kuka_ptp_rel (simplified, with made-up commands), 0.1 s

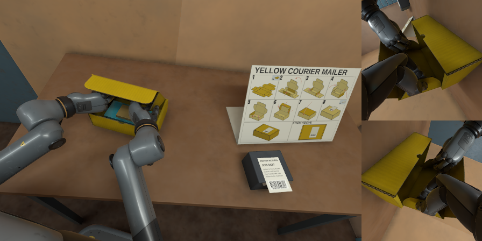R joints -8 14 -36 120 -15 -32 -56, 546 -63 126, 92 -22 -33, 23 97 1, 1, tips 17 32 123, 24 48 124, 6 51 123, -14 62 121. L joints -10 22 -30 124 0 -30 -64, 546 116 123, 93 19 -32, -20 98 1, 5, tips 16 -31 122, 24 -47 124, 6 -57 123, -14 -67 120. Torso joints 644. Base. Camera 124 -216 654, 60 7 -80, 25 -96 11

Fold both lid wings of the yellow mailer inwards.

R: PTP_REL {A1 -0.53, A2 0.32, A3 -0.10, A4 -0.57, A5 -0.43, A6 1.30, A7 -0.23}
R: GRIP(0.4)
L: PTP_REL {A1 -0.95, A2 0.18, A3 -0.12, A4 -0.58, A5 -0.22, A6 2.30, A7 -0.46}
L: GRIP(0.0)
